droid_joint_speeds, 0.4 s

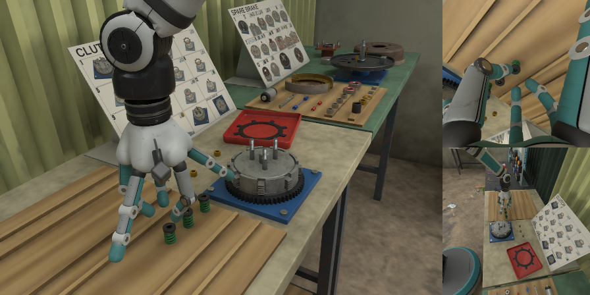R joints -19 52 84 0 44 29, 640 199 74, 0 0 -100, 99 -17 0, 31, tips 0 -23 146, 113 -36 129, 14 19 147, -14 19 146, -113 -36 129. Torso joints 733. Camera 332 532 398, 46 -76 -45, -87 -49 -6

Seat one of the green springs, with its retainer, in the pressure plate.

[0.00, 0.12, -0.03, 0.00, -0.09, 0.00, 0.80, 0.000, 0.000, 0.000, 0.000, 0.000, 0.000, 0.000, 0.000, 0.000, 0.000, 0.000, 0.000, 0.000, 0.000, 0.000, 0.000]
